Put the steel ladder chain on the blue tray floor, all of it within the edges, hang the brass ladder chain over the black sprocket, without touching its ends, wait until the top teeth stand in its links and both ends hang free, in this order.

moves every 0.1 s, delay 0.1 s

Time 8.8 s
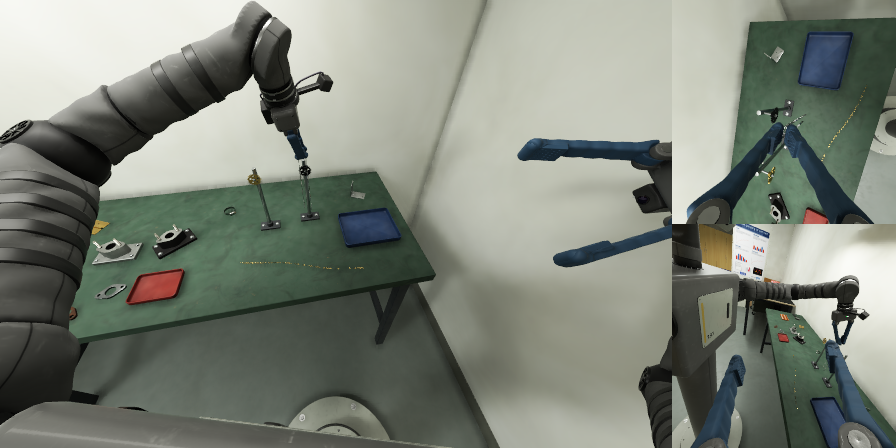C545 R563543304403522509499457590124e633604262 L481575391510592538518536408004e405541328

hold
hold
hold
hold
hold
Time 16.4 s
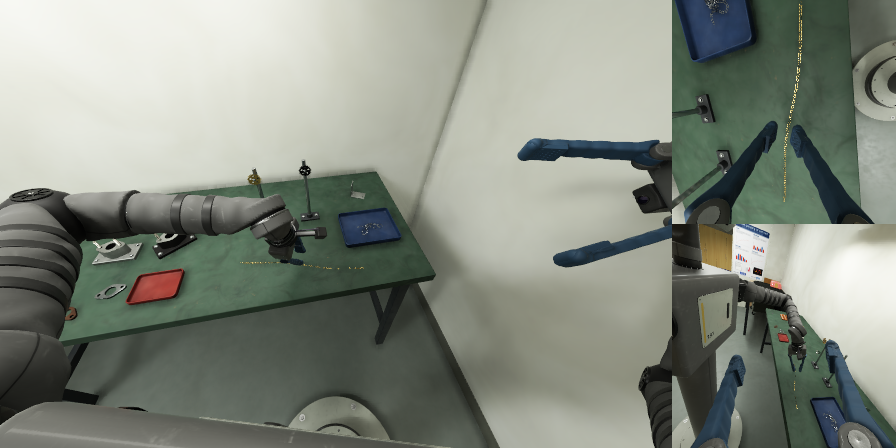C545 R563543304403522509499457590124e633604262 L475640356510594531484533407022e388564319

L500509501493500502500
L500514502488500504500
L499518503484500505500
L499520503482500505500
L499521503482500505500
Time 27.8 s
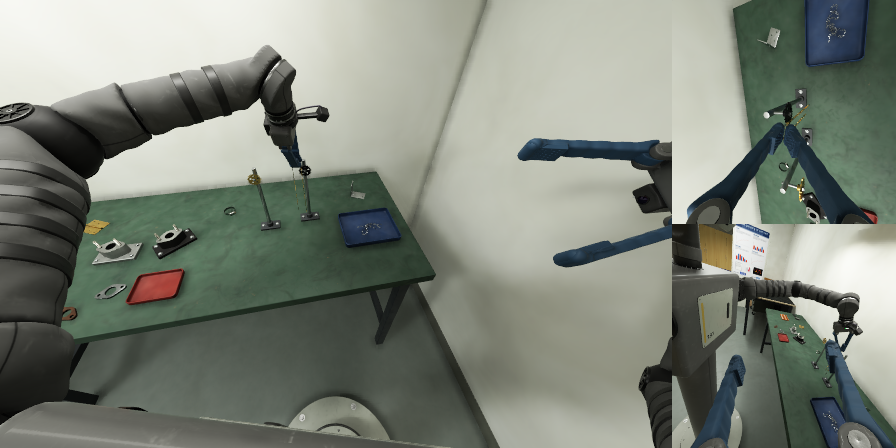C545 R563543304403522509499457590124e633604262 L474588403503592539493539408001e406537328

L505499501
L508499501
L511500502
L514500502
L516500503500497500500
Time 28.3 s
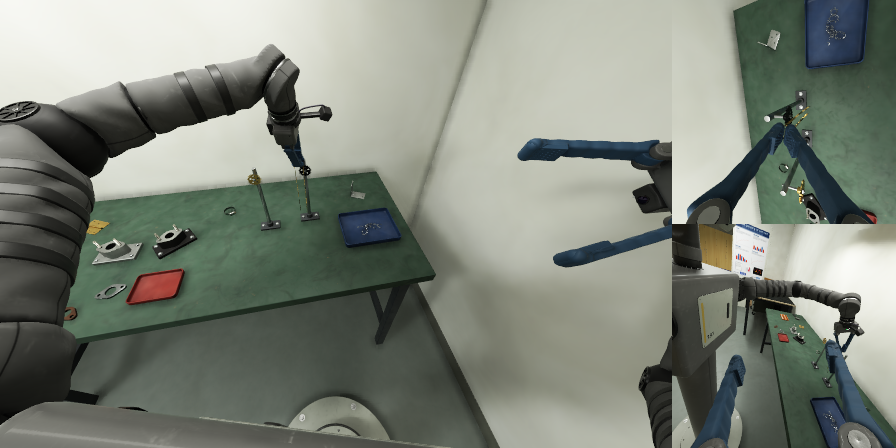C545 R563543304403522509499457590124e633604262 L477588403503592539493539408001e409536329

L515500503500494500500
L514500504500489500500
L512500504500485500500
L509501503500484500500
L505501502500486500500
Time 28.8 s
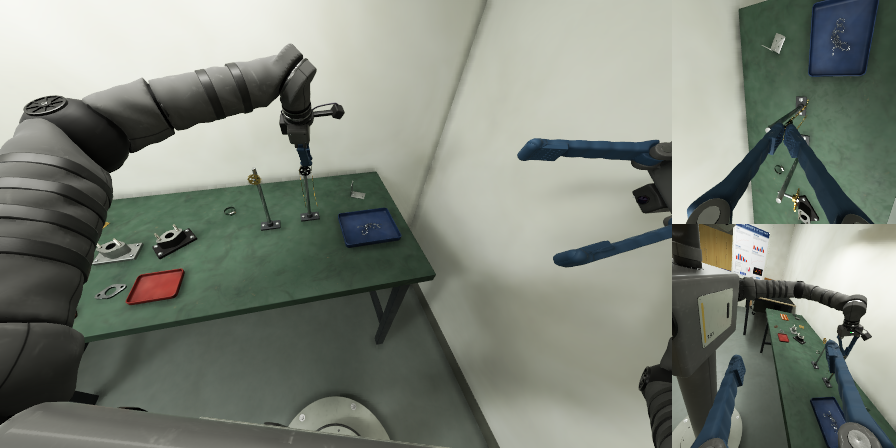C545 R563543304403522509499457590124e633604262 L483588404498592539505539408001e417535331

L499502500501490500500
L495502499
L491503498500497500500
L490503499
L492504499
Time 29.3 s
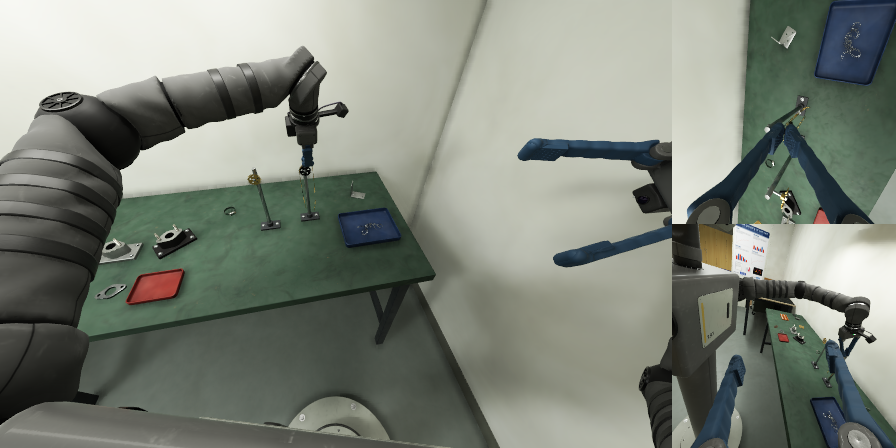C545 R563543304403522509499457590124e633604262 L482589404493592538516539409001e418535331

L494504499
L496504499
L498503500
L499502500
hold
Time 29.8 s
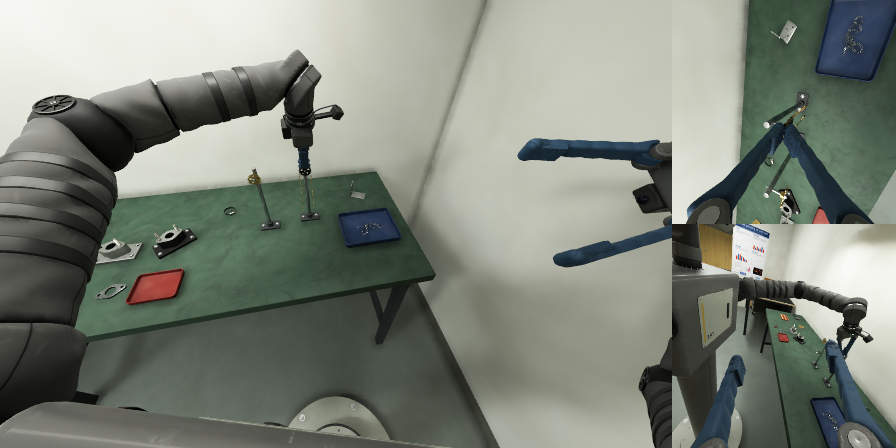C545 R563543304403522509499457590124e633604262 L480590404493592538516539409001e416535331

hold
hold
hold
hold
hold
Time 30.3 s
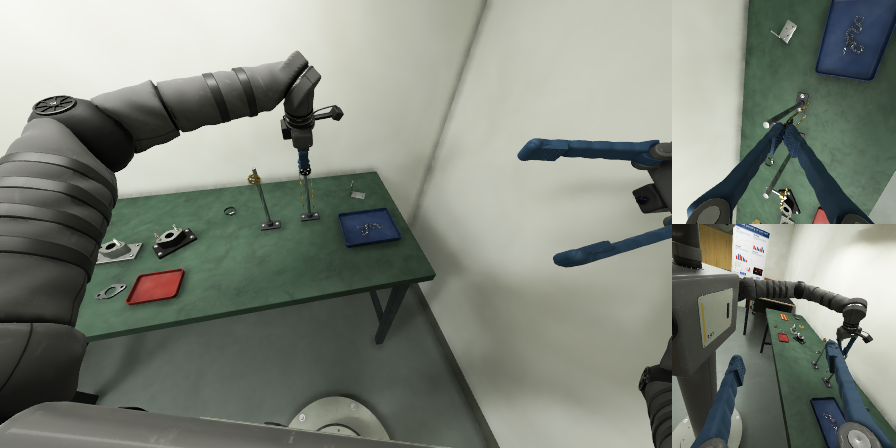C545 R563543304403522509499457590124e632604262 L480590404493592538516539409001e416536331

hold
hold
hold
hold
hold
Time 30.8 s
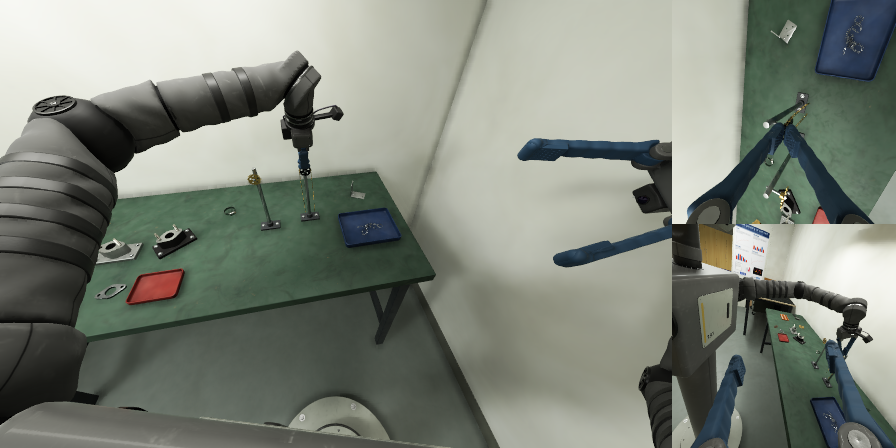C545 R563543304403522509499457590124e633604262 L480590404493592538516539409001e416536331

hold
hold
hold
hold
hold
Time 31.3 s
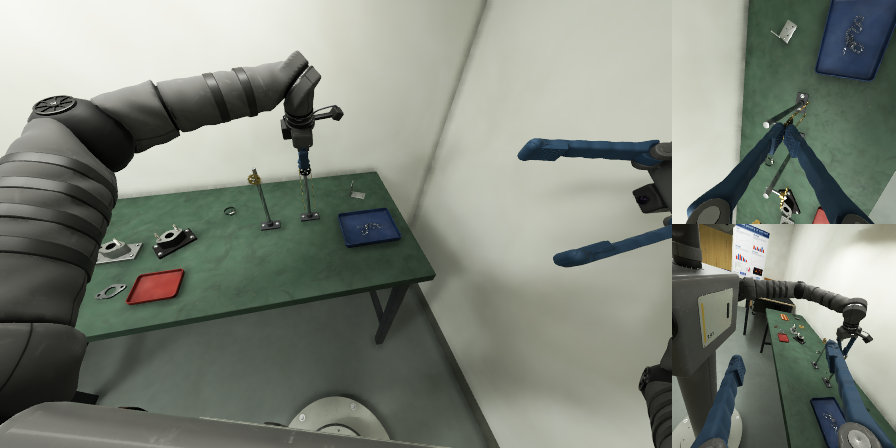C545 R563543304403522509499457590124e633604262 L480590404493592538516539409001e416536331

hold
hold
hold
hold
hold
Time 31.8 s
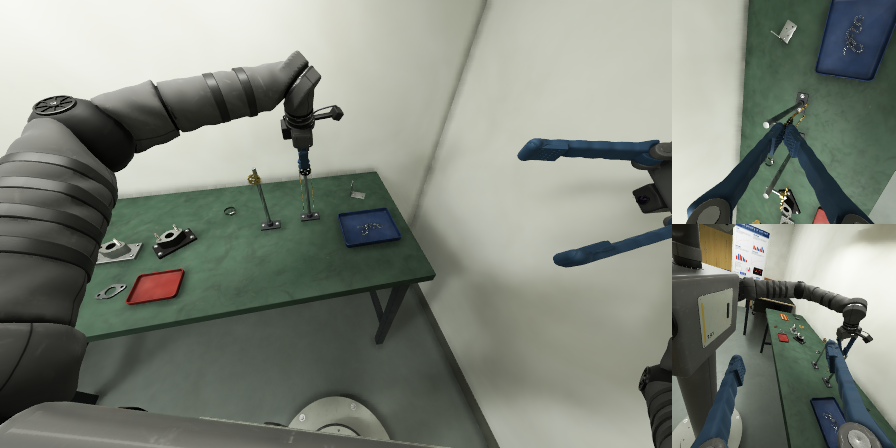C545 R563543304403522509499457590124e633604262 L480590404493592538516539409001e416536331

hold
hold
L500500500500500500517
hold
hold
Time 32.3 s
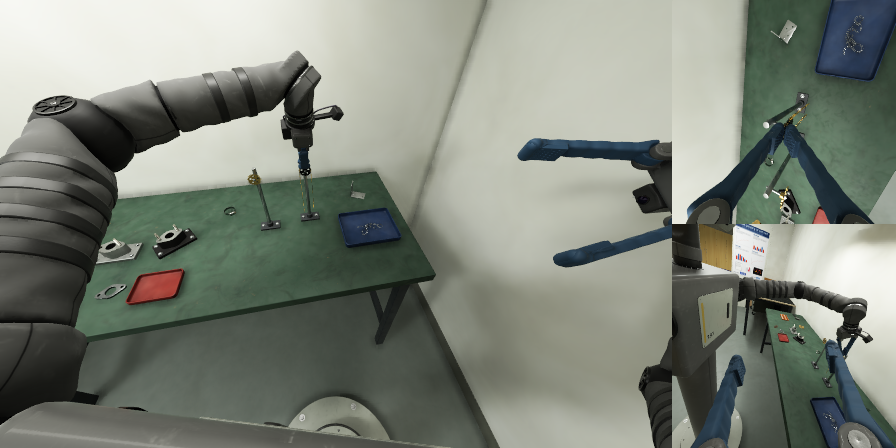C545 R563543304403522509499457590124e633604262 L480590404493592538516539409001e416536331

hold
hold
hold
hold
L501494498
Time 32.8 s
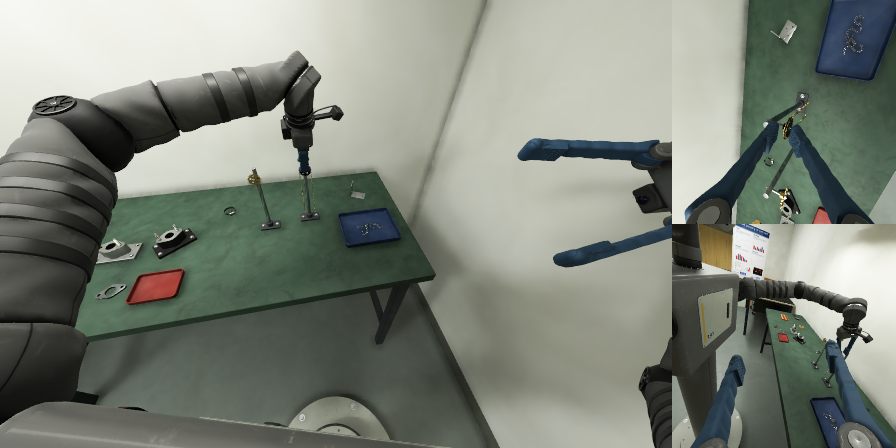C545 R563543304403522509499457590124e633604262 L480590404493592538516539409018e416536331

L501487494
L501480490
L499476486500500500532e493489495
L495472479
L490470472
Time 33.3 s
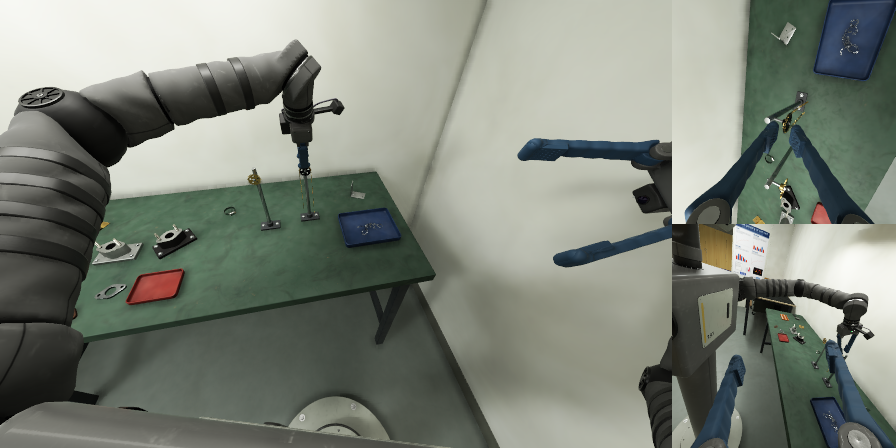C545 R563543304403522509499457590124e633604262 L480585401493592538516539409018e415532330

L486468467
L484469465
L486473469
L489478475
L493486484
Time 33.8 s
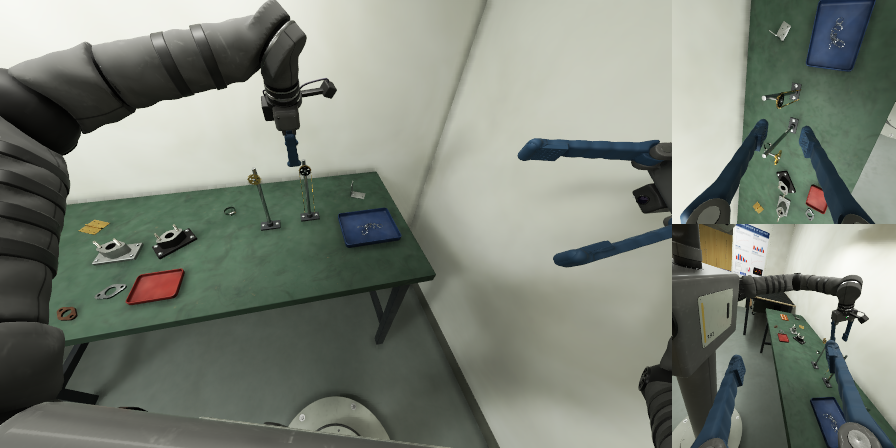C545 R563543304403522509499457590124e632604262 L474572388494592539516539409050e405524324

hold
hold
hold
hold
hold
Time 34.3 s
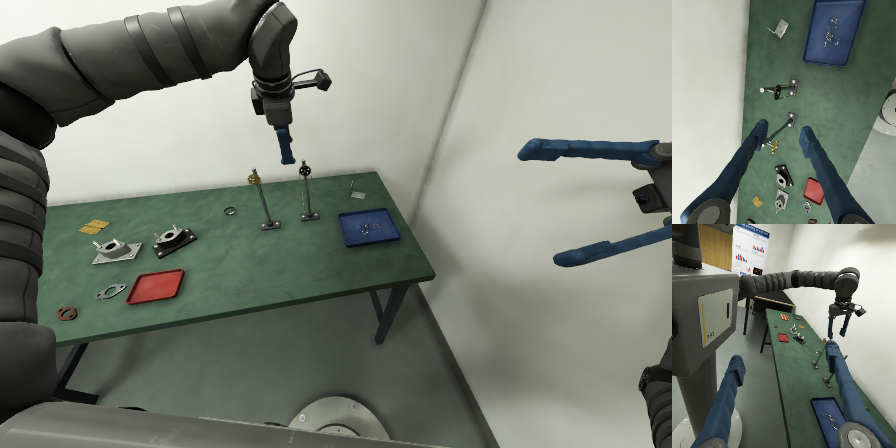C545 R563543304403522509499457590124e632604262 L473569385493592538516539409050e404523323

hold
hold
hold
hold
hold
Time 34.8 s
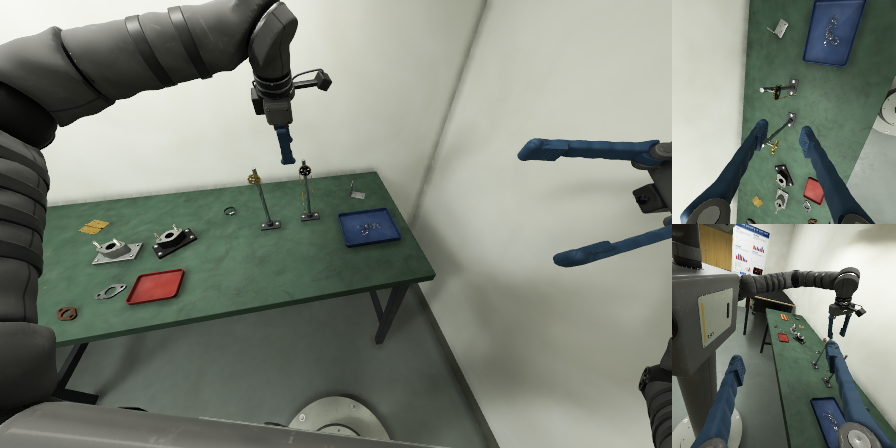C545 R563543304403522509499457590124e633604262 L473569385493592538516539409050e404523323

hold
hold
hold
hold
hold
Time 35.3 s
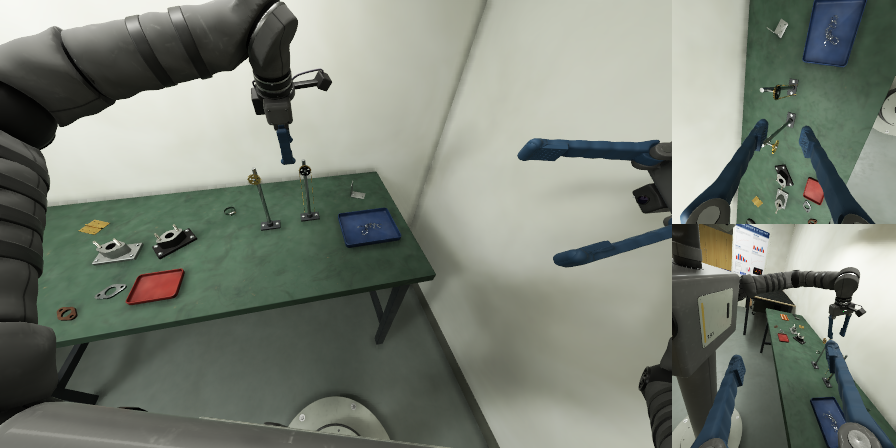C545 R563543304403522509499457590124e633604262 L473569385493592538516539409050e404523323

hold
hold
hold
hold
hold
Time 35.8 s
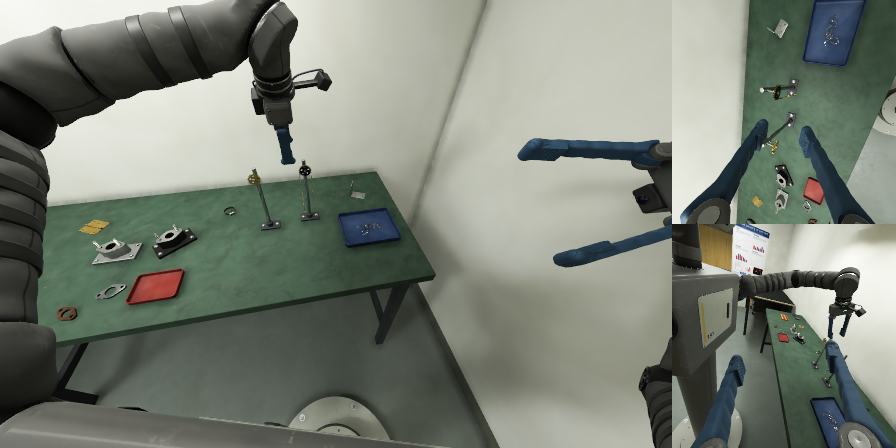C545 R563543304403522509499457590124e633604262 L473569385493592538516539409050e404523323

done
